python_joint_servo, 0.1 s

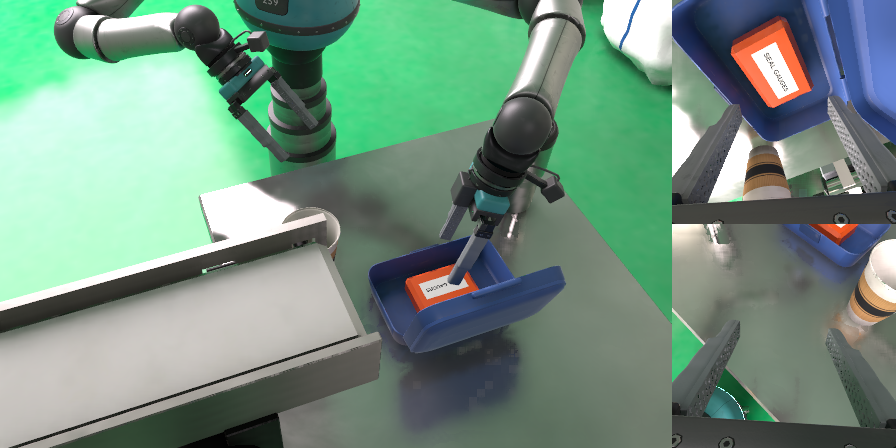R joints 62 25 -71 128 -115 62 11, 286 147 129, 6 75 -66, 100 -9 0, 80. L joints -41 98 37 85 108 -73 -68, 393 454 110, 23 -19 -95, 89 43 13, 80. Torso joints 185. Camera 1006 556 883, -59 -27 -76, -42 91 0
right.servo_j([1.081, 0.445, -1.232, 2.229, -2.008, 1.081, 0.183])
right.gripper.move(0.080)
left.servo_j([-0.724, 1.703, 0.649, 1.476, 1.883, -1.278, -1.194])
left.gripper.move(0.080)
torso.move(0.185)

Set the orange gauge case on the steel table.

left.servo_j([-0.744, 1.640, 0.626, 1.476, 1.936, -1.202, -1.052])
